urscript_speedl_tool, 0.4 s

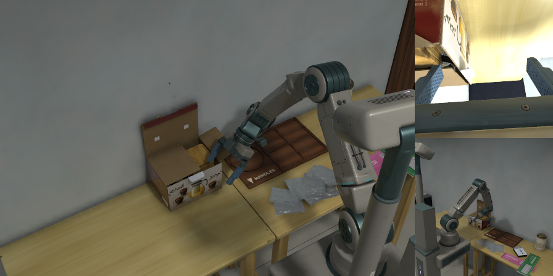R 2 1310 1200, -58 74 -34, 51 0 -86, 110. Base. Camera 2214, -2 70 72, 100 3 0

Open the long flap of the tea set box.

speedl(in_tool([0.004, 0.002, 0.066, 0.00, 0.00, 0.00]), a=5)
rq_move(0)
set_base([0.000, 0.000, 0.000])
